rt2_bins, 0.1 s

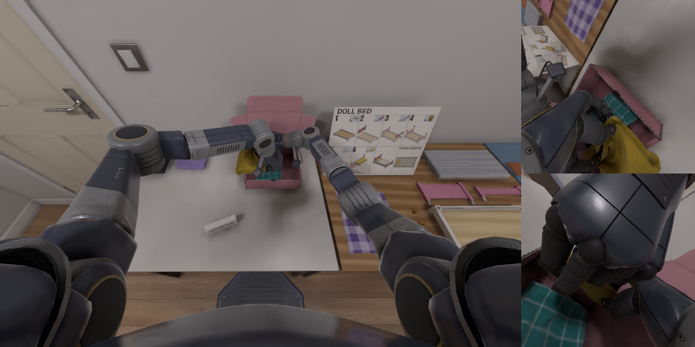R 639 6 879, 31 45 -84, 0 88 47, 3, tips 16 41 123, 23 59 125, 6 58 126, -10 43 56, -22 41 51. L 540 -12 888, 33 42 -85, 1 90 44, 1, tips 16 -39 124, 23 -56 125, 5 -54 124, -10 -43 56, -22 -42 51. Base. Head 0 56. Camera 106 0 1487, 56 0 -83, 0 -100 0

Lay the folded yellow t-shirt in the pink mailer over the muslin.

0 129 125 127 128 128 128 255 128 128 128 128 128 128 128 128 128 128 128 128 128 128 128 128 125 127 128 128 128 255 128 128 128 128 128 128 128 128 128 128 128 128 128 128 128 128 128 128 128 128
